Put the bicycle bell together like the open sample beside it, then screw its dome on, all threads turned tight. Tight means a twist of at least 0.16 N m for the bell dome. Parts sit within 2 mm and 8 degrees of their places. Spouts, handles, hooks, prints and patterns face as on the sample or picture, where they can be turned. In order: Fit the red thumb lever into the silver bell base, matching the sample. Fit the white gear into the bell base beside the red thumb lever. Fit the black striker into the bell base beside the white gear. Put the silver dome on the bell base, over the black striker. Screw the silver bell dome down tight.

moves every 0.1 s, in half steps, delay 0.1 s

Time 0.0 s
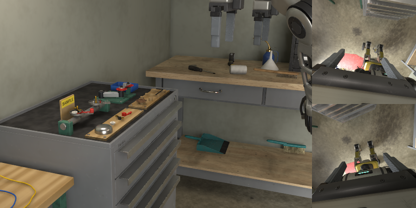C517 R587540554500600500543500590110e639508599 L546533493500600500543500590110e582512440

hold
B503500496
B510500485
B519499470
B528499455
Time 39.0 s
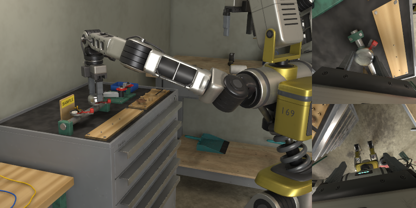C517 R578540606500600500581500559110e645508621 L447596578501600500546500411057e488546520

L496502500502612502500
L496502500502610502500
L496502500502606502500
L496502500502580500500
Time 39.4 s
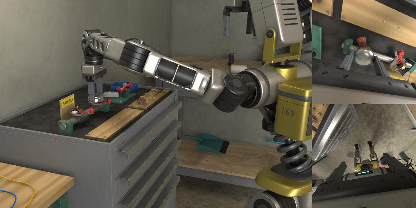C517 R578540606500600500581500559110e645508621 L447596578500600500467500406057e488547519

L496502500502548500511
L496502500502522500500
hold
L500500502
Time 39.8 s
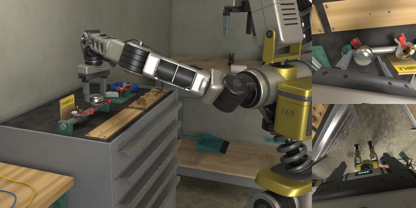C517 R578540606500600500581500559110e645508621 L446597578500600500439500421068e488548519

L502498502500496500500
L500498502500478500500
L500498500500454500500
L500496500500424500500
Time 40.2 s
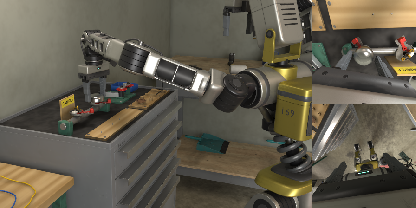C517 R578540606500600500581500559110e645508621 L446596578500600500448500415068e488548519

L500496500500402500500
L500498500500390500500
L500500500500386498500
L500500500498386498500
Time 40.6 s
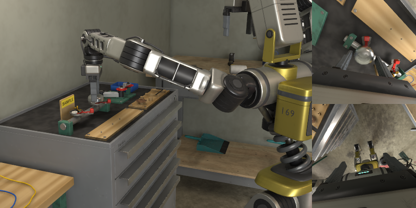C517 R578540606500600500581500559110e645508621 L447596578500600501517501401068e488546519

L500500500498386500500
L500498500500386500500
L500498500500388500500
L500500500500388500500
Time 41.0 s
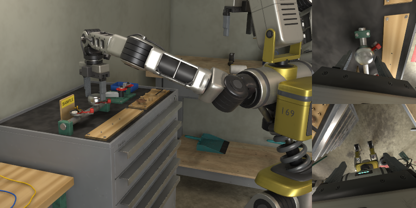C517 R578540606500600500581500559110e645508621 L446596578500600500585500447068e489544520

L500500500498386500500
L500500500500386498500
L500500500500386500500
L500500498500386500500
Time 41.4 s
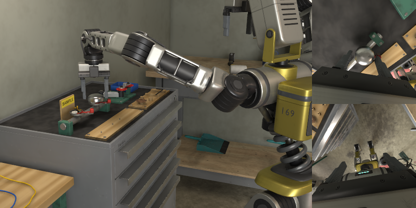C517 R578540606500600500581500559110e645508621 L446596578500600500596500527068e490542521

L500498500500388500500
L500500500500388498500
L500500500500386498500
L500500500500386500500
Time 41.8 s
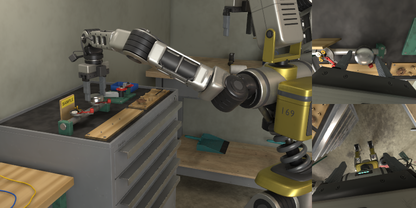C517 R578540606500600500581500559110e645508621 L446596578500600500545499589068e491539521

L500498500498386500500
L502498500498388498500
L500500500500388500500
L500500500500386500500
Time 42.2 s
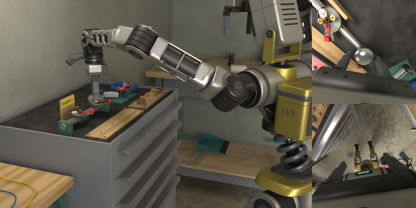C517 R578540606500600500581500559110e645508621 L447595578501600500464500593068e493537523

L500500500500386500500e500502498
L500500500500386500500
L500502498500390500500e498500498
L500502500500412500500e496504498
